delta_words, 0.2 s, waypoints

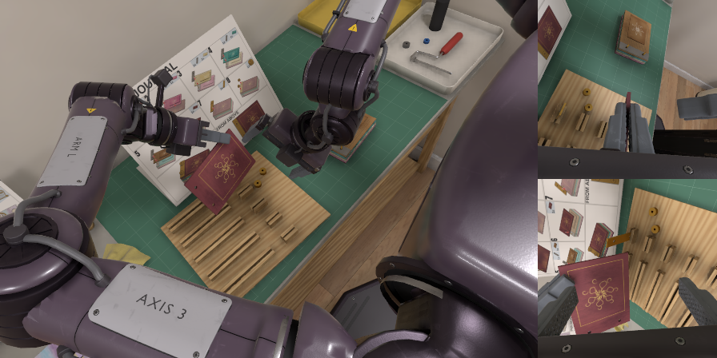R -71 591 411, -57 78 26, 69 63 -36, 110. L -172 580 455, 62 72 31, 75 -43 -51, 3. Base. Camera 831, -11 85 51, 99 13 0

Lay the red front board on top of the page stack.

R left 29 up 20 near 27 tipaway 4 ccw 2 tipleft 6 L right 6 down 5 away 30 tipnear 4 ccw 4 tipright 6 close 3 B500500500
